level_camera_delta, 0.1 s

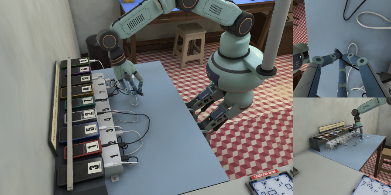R -48 615 742, 40 91 -10, -89 41 21, 6, tips 0 -16 147, 8 5 147, -6 5 146. Base. Camera 672, 0 66 75, 100 0 0

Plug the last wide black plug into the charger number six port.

R499500493500515500494t500502499i488497494m509498496 B500500500
